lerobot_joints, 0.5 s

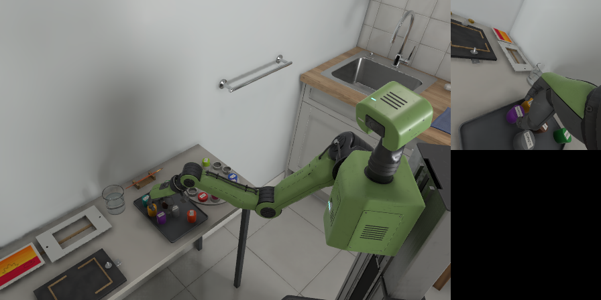R joints 33 2 81 -73 2, 670 -172 72, 6 -1 -100, 100 -4 6, 26, tips 15 19 124, 15 75 125, 7 43 74, -10 40 66. Torso joints 696. Base. Camera 376 678 1117, 6 -76 -65, -99 -11 4
{"j1.pos": 33.3, "j2.pos": 1.7, "j3.pos": 80.8, "j4.pos": -73.4, "j5.pos": 1.9, "grip.pos": 27, "thumb_x.pos": 14.6, "thumb_y.pos": 18.6, "thumb_z.pos": 124.1, "index_x.pos": 14.7, "index_y.pos": 75.4, "index_z.pos": 125.2, "middle_x.pos": 6.6, "middle_y.pos": 43.1, "middle_z.pos": 73.7, "ring_x.pos": -10.1, "ring_y.pos": 40.2, "ring_z.pos": 65.7, "t1.pos": 696.0, "forward.pos": 0.0, "left.pos": 0.0, "turn_left.pos": 0.0}

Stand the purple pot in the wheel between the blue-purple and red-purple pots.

{"j1.pos": 32.6, "j2.pos": 1.5, "j3.pos": 79.3, "j4.pos": -71.2, "j5.pos": 1.9, "grip.pos": 27, "thumb_x.pos": 14.8, "thumb_y.pos": 18.2, "thumb_z.pos": 124.1, "index_x.pos": 14.7, "index_y.pos": 75.4, "index_z.pos": 125.2, "middle_x.pos": 6.6, "middle_y.pos": 43.7, "middle_z.pos": 73.2, "ring_x.pos": -10.1, "ring_y.pos": 39.9, "ring_z.pos": 65.0, "t1.pos": 696.0, "forward.pos": 0.0, "left.pos": 0.0, "turn_left.pos": 0.0}
